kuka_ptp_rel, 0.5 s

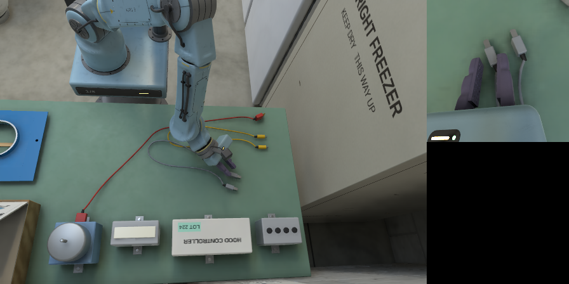R joints -58 49 -22 120 -4 -59 -149, 491 413 833, 53 67 -52, 82 -56 13, 20. Torso joints 479. Camera 743 259 1653, -39 12 -91, 3 99 12

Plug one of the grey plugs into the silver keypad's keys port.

PTP_REL {A1 0.28, A2 1.55, A3 0.25, A4 -0.55, A5 0.88, A6 -1.13, A7 0.08}
